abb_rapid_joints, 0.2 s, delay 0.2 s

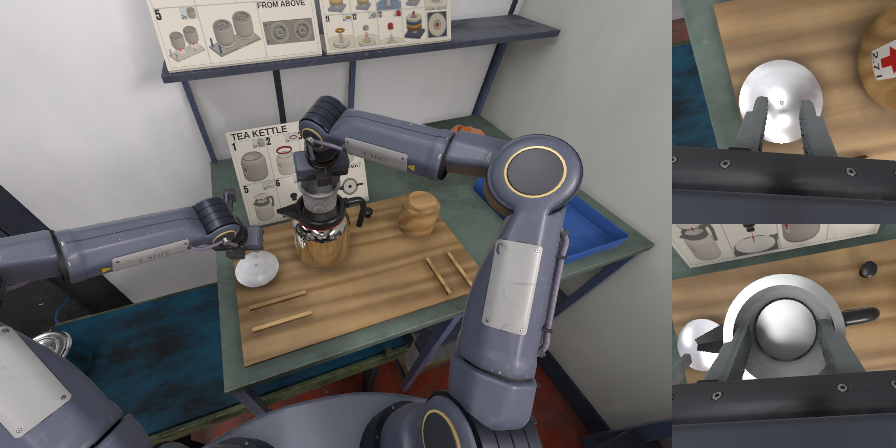R joints 4 42 47 78 118 -71 47, 591 -72 262, 38 2 -92, 6 -100 0, 61. L joints 25 45 52 106 98 -53 58, 538 124 127, 42 -6 -91, -16 -99 0, 29. Torso joints 586. Base. Head -10 48. Camera 51 -14 719, 66 -12 -74, -18 -98 0
T_ROB_R: MoveAbsJ [4.4,42.4,46.8,77.9,118.3,-70.8,46.6], vmax, fine, tool0;
T_ROB_R: g_MoveTo 61.1;
T_ROB_L: MoveAbsJ [24.9,45.5,52.2,105.5,97.9,-53.1,58.0], vmax, fine, tool0;
T_ROB_L: g_MoveTo 29.2;
Set_torso [586.3];
Set_base [0.0,0.0,0.0];
Set_head [-10.4,47.7];

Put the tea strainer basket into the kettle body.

T_ROB_R: MoveAbsJ [6.0,44.8,44.5,83.0,115.0,-64.5,50.4], vmax, fine, tool0;
T_ROB_R: g_MoveTo 80.1;
